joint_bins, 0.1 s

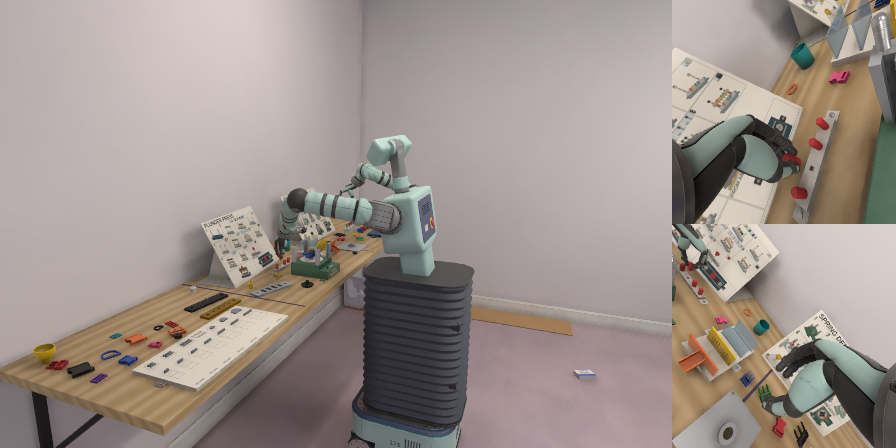R joints 23 86 14 117 112 -96 53, 467 -381 251, 0 0 -100, 99 17 0, 35, tips 12 15 104, 20 63 105, 5 63 105. L joints 107 40 -109 84 82 -36 63, 618 40 70, 0 1 -100, -87 50 1, 5, tips 13 -30 105, 20 -46 105, 5 -49 105. Torso joints 189. Base. Camera -419 1827 687, 38 -90 -22, -92 -39 1

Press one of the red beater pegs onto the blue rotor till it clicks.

128 128 128 128 128 128 128 112 128 128 128 128 128 128 128 128 128 136 131 127 137 128 122 141 0 128 128 128 128 128 128 128 128 128 128 128 128 128
